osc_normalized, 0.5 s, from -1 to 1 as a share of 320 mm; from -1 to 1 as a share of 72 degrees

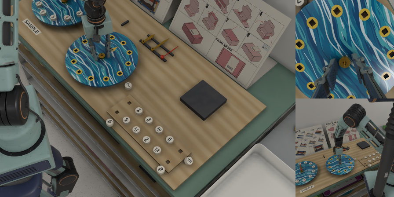R 361 325 64, 0 0 -100, -100 3 0, 35. Base. Camera 187 -651 1192, 20 53 -83, 94 -35 0

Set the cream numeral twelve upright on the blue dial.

[0.005, -0.025, 0.094, 0.000, 0.000, 0.010, 0.44, 0.000, 0.000, 0.000]
